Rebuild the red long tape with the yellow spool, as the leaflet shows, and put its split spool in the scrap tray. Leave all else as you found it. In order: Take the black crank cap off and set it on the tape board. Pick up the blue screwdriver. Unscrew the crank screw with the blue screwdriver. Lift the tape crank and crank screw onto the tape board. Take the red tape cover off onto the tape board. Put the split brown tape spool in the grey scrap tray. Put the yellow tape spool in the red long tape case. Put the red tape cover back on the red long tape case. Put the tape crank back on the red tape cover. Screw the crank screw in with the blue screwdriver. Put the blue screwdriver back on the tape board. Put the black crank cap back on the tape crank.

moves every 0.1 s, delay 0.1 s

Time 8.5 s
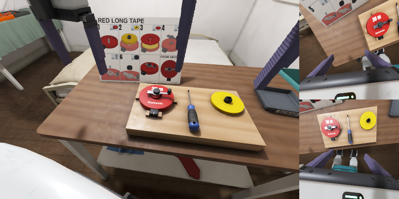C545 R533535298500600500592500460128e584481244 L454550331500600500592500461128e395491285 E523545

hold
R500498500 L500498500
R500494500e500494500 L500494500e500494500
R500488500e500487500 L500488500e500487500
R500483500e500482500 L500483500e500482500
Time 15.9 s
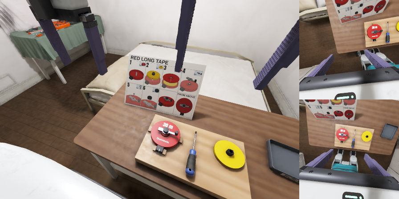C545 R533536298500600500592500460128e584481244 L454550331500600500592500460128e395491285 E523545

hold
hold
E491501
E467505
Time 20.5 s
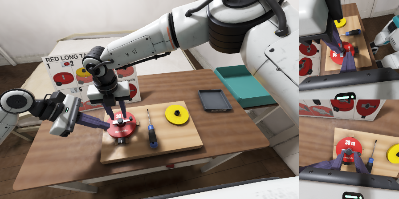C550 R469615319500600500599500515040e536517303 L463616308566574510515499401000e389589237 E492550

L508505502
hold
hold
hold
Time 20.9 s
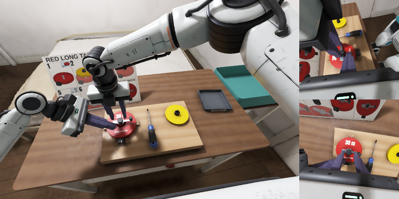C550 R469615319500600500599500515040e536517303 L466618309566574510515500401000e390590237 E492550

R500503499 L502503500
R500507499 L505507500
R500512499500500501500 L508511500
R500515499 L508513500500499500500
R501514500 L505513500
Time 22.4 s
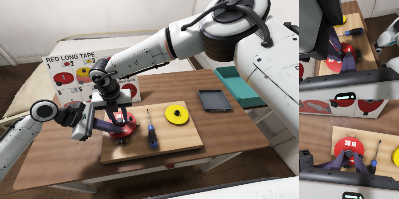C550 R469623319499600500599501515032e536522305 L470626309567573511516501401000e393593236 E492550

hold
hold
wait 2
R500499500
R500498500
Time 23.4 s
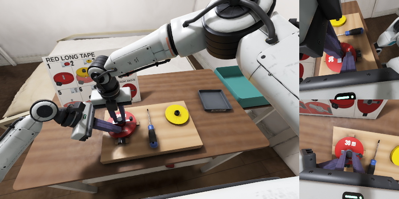C550 R470619319499600500599501515024e537520305 L470626309567573511516501401000e393593236 E492550

R518487505
R529490508
R540495511e533486504 L500505500
R546499512e537489504 L498501500
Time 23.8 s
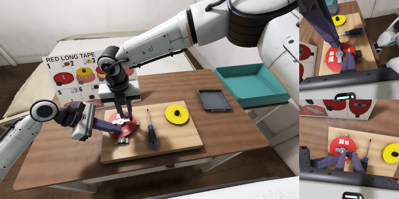C550 R482614322499600501599501515024e548514306 L470626309567573511516500401000e393593236 E492550

R548501512e540493503 L496494499
R548502512 L489486498
R546502511 L481480497
R540506510 L472478497499500500500
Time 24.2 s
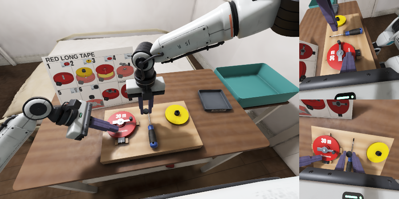C550 R505615328499600500599501515024e567512306 L463619308566574511516500401000e389590235 E492550

R530513507 L466478496498499500500
R518521504e513518504 L466479498495497500500
R508526502e505523506 L472480500492495500500
R503527501e497518505 L478481504489493500500
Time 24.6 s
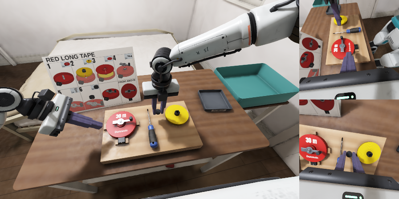C550 R512623329499600500599501515024e574518308 L451611307566575509521493402000e383583234 E492550

R500525501 L481482506487491499500
R499519501 L483483507486491499500
R500512500e500510502 L483483507485491500500
R500507500e504509501 L484482507485490500500
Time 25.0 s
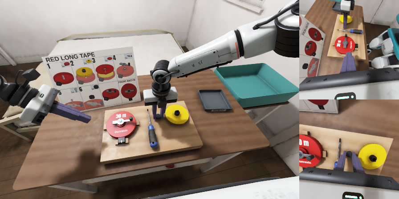C550 R512632329499600500599501515024e573523309 L443602310565576502534473410000e382578240 E492550

R500504500e503509501 L484482507486490500500
R500502500e503506501 L484483507486491500500e497484515
L484482507486491500500e494478514
L483482508486490500500e494477513
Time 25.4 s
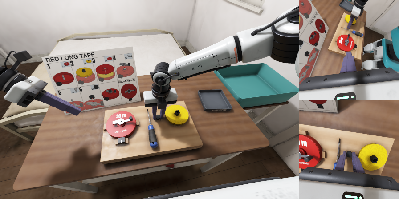C550 R512633329499600500599501515024e574526309 L435594313566575495547454424000e380571247 E492550

L483482507486490500500e495478511
L484482507486490499500e497479512
L484482508486490499500e498479513
L485483507486491500500e499479512
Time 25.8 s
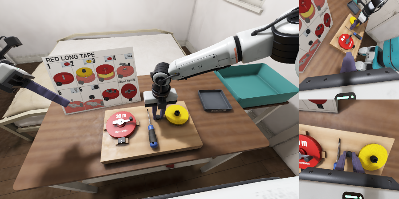C550 R512633329499600500599501515024e574526309 L427585317568572488557437447000e379561253 E492550

L487485506488492500500e500481511
L490489505491494500500e500484508
L493493504494496500500e500489505
L496496502
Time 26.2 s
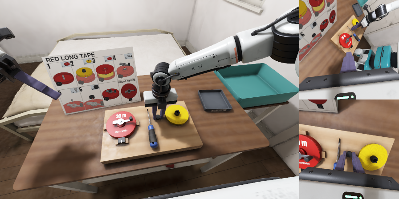C550 R512633329499600500599501515024e574526309 L423580319569570485561431460000e379554257 E492550

L499499501
L500500500500499501500
hold
L500501501500500500500
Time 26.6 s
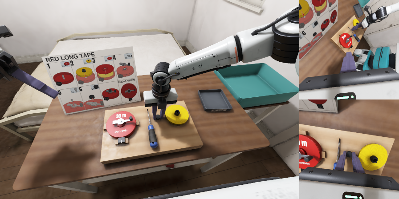C550 R512633329499600500599501515024e574526309 L423580319569571485562432461000e379554257 E492550

L500501501
hold
R500501500500500500516 L500500500500500500540
L500500500500500500540
L500500500500500500540
L500500500500500500540
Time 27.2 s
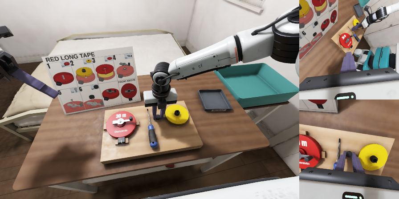C550 R512633329499600500599501515027e574526309 L423580319569571485561432461000e379554257 E492550

L500500500500500500540
L500500500500500500534
hold
hold
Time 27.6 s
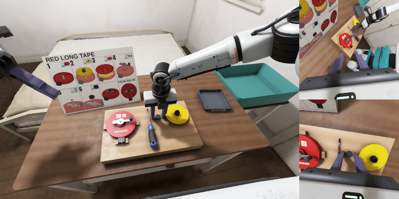C550 R512633329499600500599501515040e574526309 L423580319569571485561432461047e379554257 E492550

R500498500
R500494500
R500487500
R499479499
R497473495
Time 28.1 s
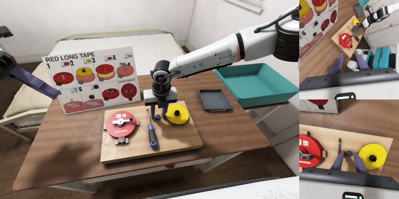C550 R512629329499600500599501515040e575523308 L423580319569571485561432461047e379554257 E492550

R495473490
R491477482
R486484473500500499500
R485491471
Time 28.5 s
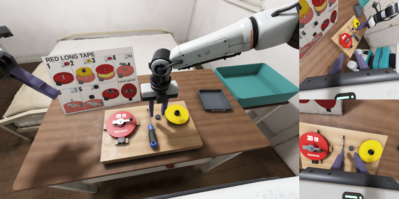C550 R509618323499600500599501515040e574516307 L423580319569571485561432461047e379554257 E492550

R487497474e486490499
R491501482e489495500
R495503491
R498503496
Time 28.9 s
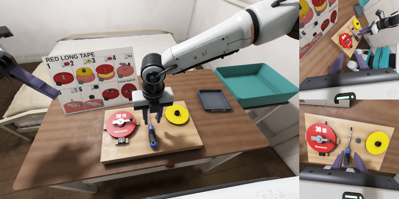C550 R504617313500600501599500515040e570514307 L423580319569571485561432461047e379554257 E492550

hold
hold
hold
R500503501500500500507
R500508501
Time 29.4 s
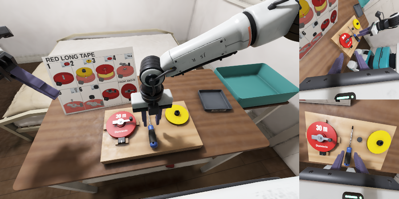C550 R504618313500600500599500515040e570515307 L423580319569571485561432461047e379554257 E492550

R500516500499500500500
R500521500
R500523500
R500522500
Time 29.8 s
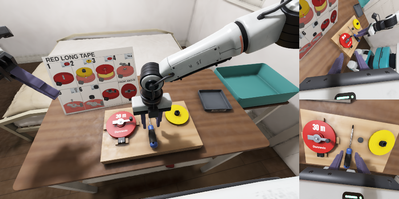C550 R504626313500600499599500515047e568520309 L423580319569571485561432461047e379554257 E492550

R499518501
R500512501
R501507500
R500503499
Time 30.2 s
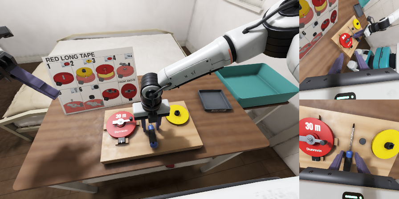C550 R504632313500600499599500515047e567524309 L423580319569571485561432461047e379554257 E492550

R499501500
hold
hold
hold
R500500500500501500460
